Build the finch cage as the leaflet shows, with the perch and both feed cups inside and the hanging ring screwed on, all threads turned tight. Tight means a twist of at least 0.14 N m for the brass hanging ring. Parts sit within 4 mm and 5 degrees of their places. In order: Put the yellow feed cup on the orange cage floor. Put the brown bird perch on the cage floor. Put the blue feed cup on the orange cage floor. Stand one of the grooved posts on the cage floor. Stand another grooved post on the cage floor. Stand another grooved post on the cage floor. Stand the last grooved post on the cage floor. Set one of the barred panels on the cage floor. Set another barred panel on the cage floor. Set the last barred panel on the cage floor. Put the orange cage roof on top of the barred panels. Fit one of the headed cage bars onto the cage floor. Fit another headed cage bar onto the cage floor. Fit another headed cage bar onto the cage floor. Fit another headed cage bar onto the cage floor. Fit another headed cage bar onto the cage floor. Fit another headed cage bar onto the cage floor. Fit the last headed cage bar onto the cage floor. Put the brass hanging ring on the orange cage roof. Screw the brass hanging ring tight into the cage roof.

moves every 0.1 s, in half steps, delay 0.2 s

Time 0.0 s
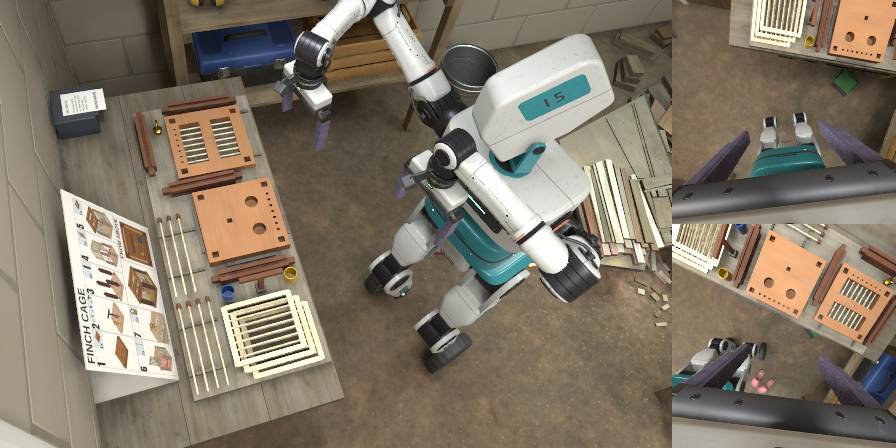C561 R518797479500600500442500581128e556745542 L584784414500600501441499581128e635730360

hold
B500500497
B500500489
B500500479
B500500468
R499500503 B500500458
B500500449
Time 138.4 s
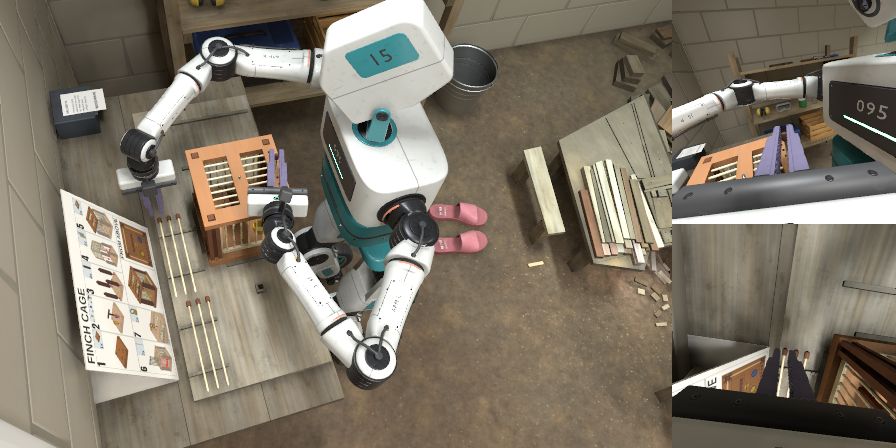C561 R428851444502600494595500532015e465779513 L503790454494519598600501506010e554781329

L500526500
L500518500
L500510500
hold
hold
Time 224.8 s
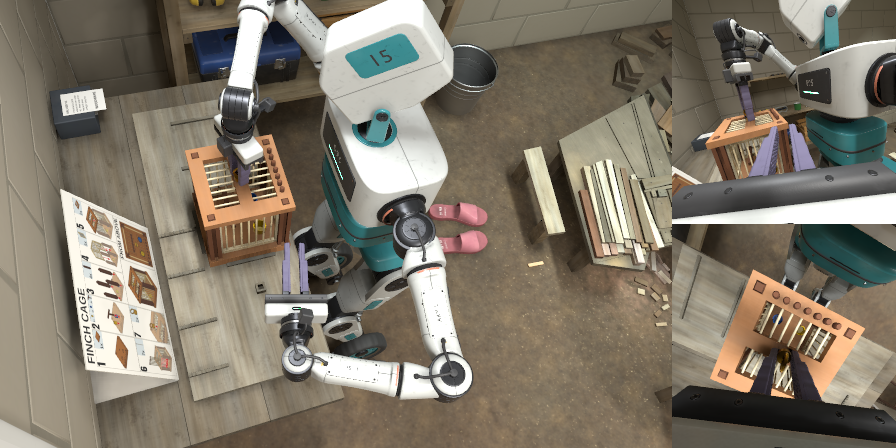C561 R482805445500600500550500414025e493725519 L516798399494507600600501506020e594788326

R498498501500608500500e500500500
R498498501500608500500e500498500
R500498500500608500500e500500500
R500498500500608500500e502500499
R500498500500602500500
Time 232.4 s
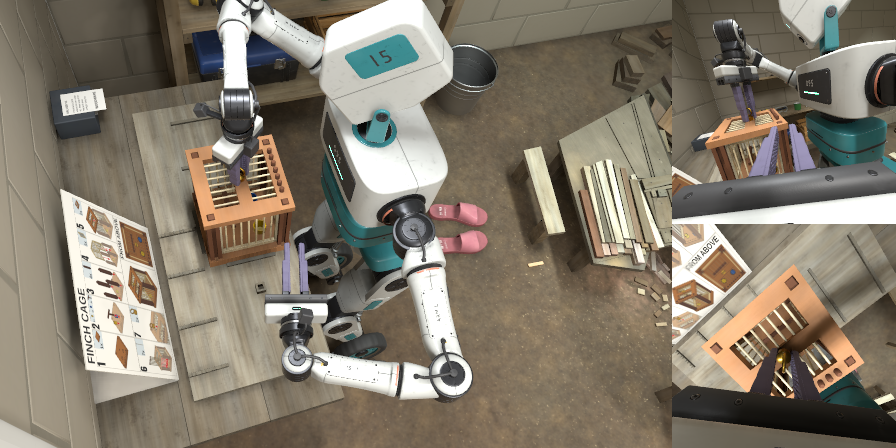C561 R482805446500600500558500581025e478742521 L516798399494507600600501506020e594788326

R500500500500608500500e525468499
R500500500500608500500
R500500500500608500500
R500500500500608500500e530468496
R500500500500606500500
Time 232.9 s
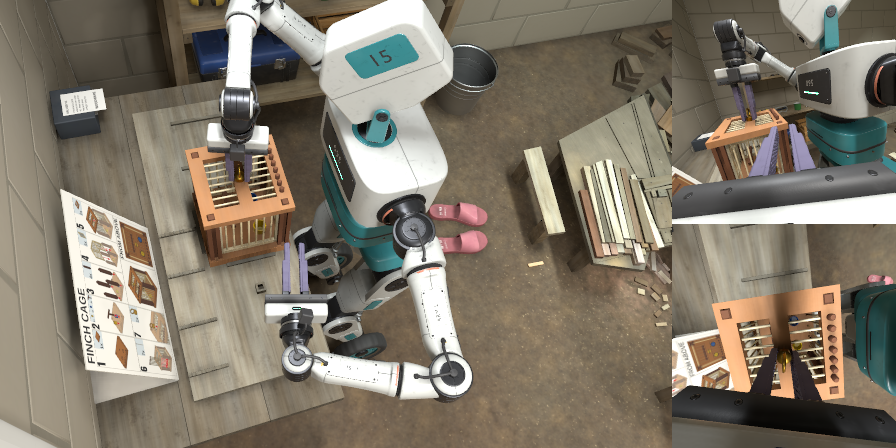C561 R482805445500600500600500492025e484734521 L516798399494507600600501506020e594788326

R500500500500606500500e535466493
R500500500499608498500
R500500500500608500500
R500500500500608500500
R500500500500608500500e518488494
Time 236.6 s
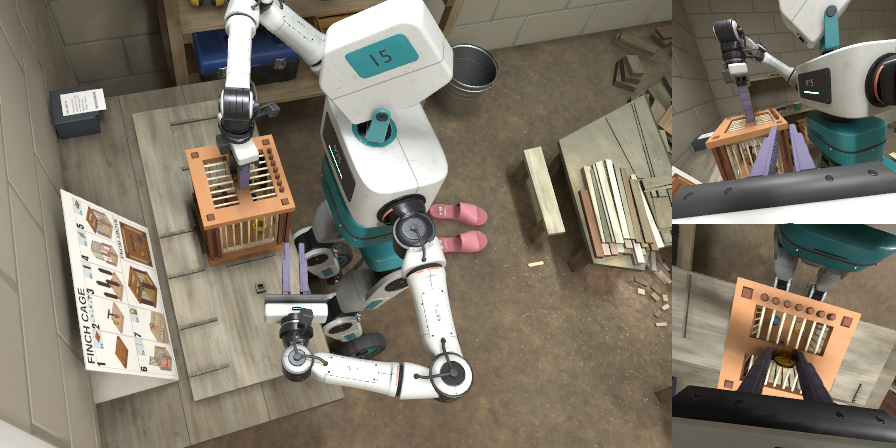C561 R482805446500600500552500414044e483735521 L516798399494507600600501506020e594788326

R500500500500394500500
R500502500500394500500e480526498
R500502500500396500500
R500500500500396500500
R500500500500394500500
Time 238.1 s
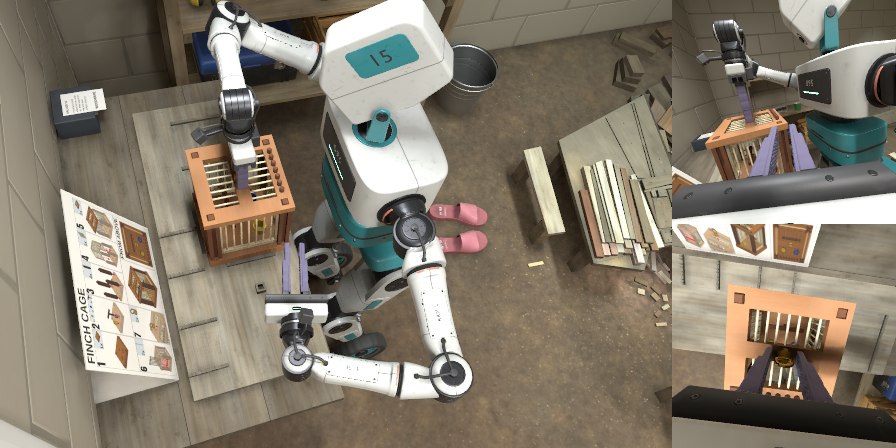C561 R482805445500600500460500592044e471755518 L516798399494507600600501506020e594788326

R500500500500398500500
R500500500500422500500e495514496
R500498500500450500500
R500498500501476502500
R500500500500492500500
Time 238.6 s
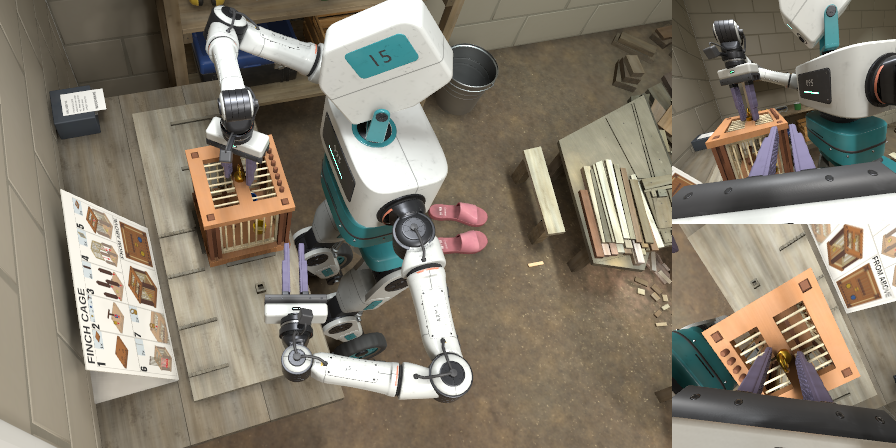C561 R482805445501600500404500529044e469758517 L516799399494507600600501506020e594788326

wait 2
R500500500500500500460
R500500500500500500460
R500500500500502500460
hold
R500500500501500502460
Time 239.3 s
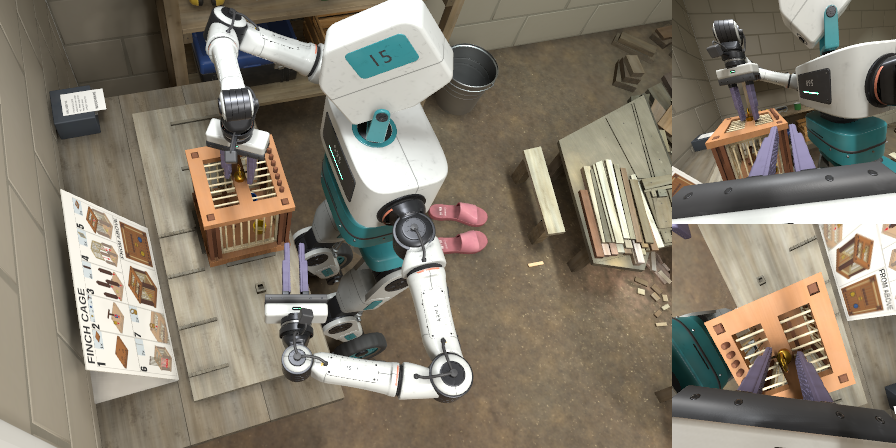C561 R482805446501600500402501522044e469758517 L516798399494507600600501506020e594788326

hold
hold
hold
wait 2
R500500500500516500500
R500500500500536500500
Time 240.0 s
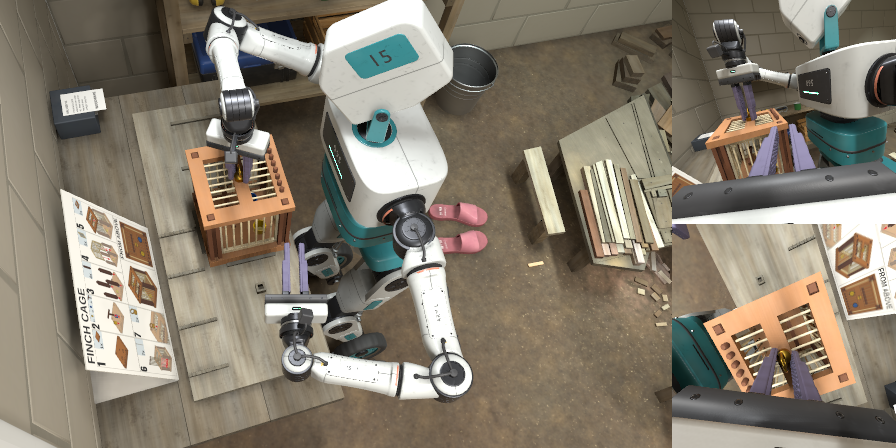C561 R482805446500600500403500523025e469758516 L516798399494507600600501506020e594788326

R500500500500564500500
R500500500500590500500
R500500500500600500500e510474510
R500500500500602500500
R500500500500604500500
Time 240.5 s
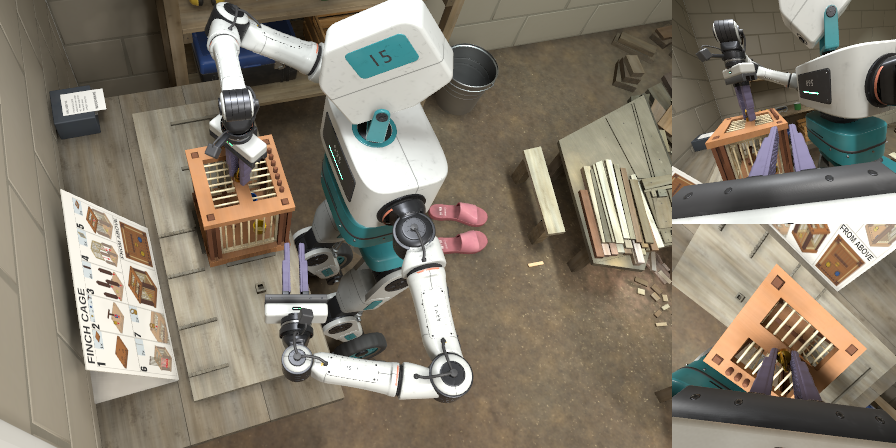C561 R482805446500600500430500571025e470756517 L516798399494507600600501506020e594788326

R500500500500604500500e514472508
R500500500500604500500
R500500500500604500500
R500500500500604500500e517472506
R500500500500604500500
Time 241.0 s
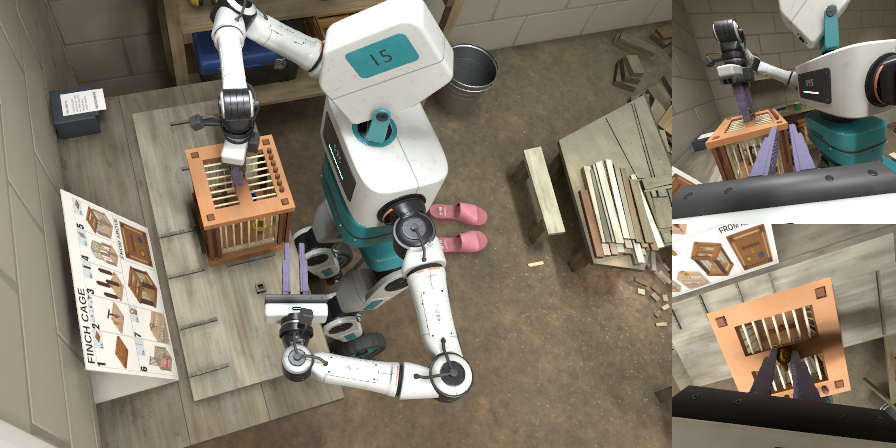C561 R482805446500600500521500598025e474748519 L516798399494507600600501506020e594788326

R500500500500602500500
R500500500500602500500e522470501
R500500500502604499500
R500500500502604499500
R500500500500604500500e523468500
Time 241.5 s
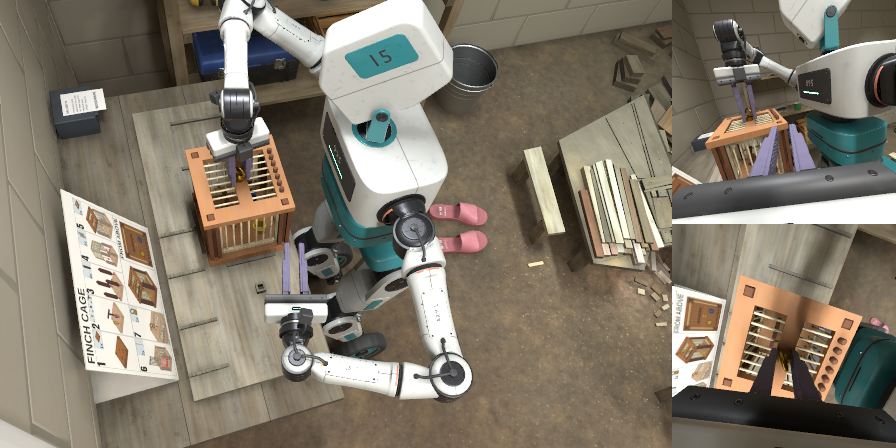C561 R482805445500600500593500537025e479741521 L516798399494507600600501506020e594788326

R500500500500600500500
R500500500500576500500
R500500500500548500500
R498500501500524500500
hold
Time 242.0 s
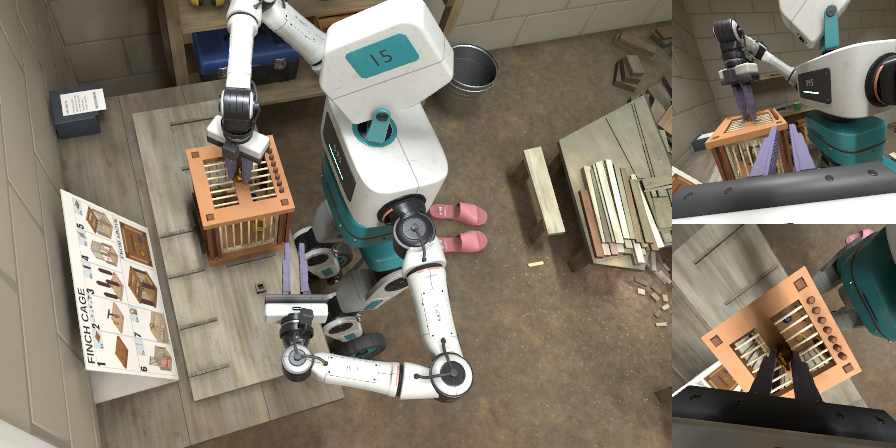C561 R482805445500600500590500456026e485733521 L516798399494507600600501506020e594788326

R500500500500504500500
hold
hold
R500500500500502500527
hold
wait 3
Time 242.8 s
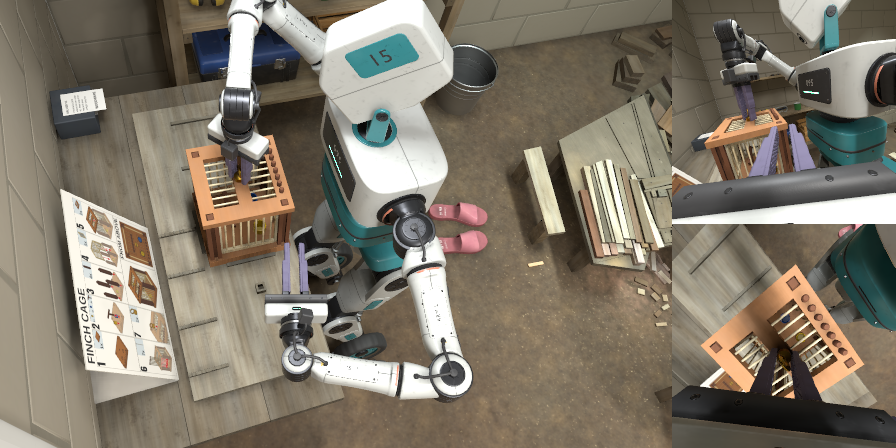C561 R482805446500600500587500451035e485733521 L516798399494507600600501506020e594788326

hold
R500496500
R500480500
R500458500
R500436500e521480500
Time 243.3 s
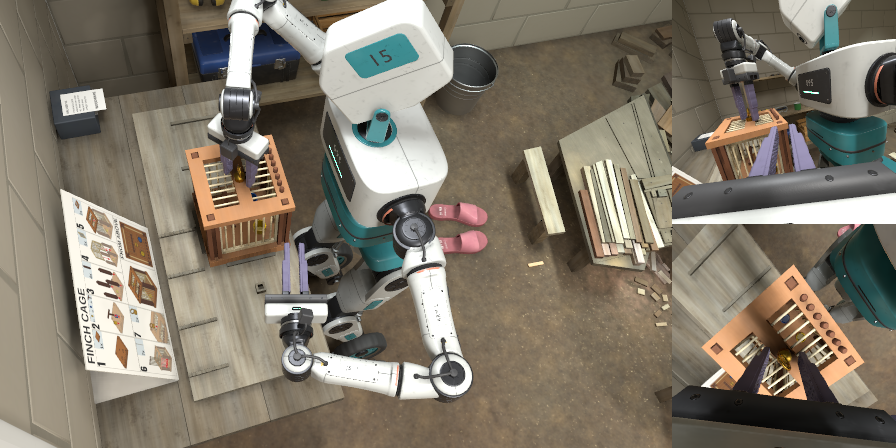C561 R482804446500600500587500450052e485733521 L516798399494507600600501506020e594788326

R500422500e526476497
R500416500
R500418500
R500436500
R500456500
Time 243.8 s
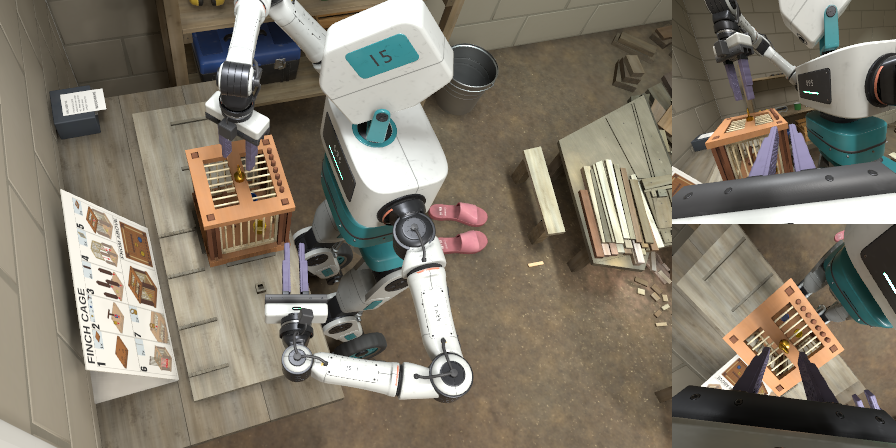C561 R482784445500600500587500450052e490728520 L516798399494507600600501506020e594788326

R500478500
hold
R500500500
hold
hold
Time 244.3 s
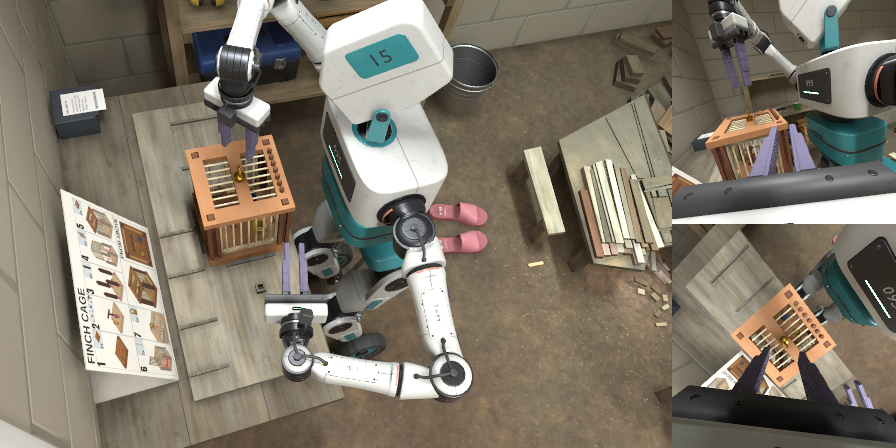C561 R482776446500600500587500450052e493726518 L516798399494507600600501506020e594788326

hold
hold
hold
hold
hold
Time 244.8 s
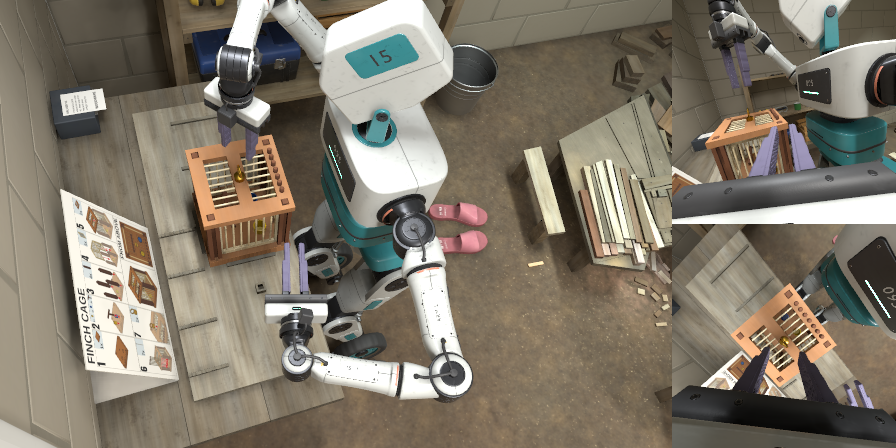C561 R482776446500600500587500450052e493726518 L516798399494507600600501506020e594788326

done
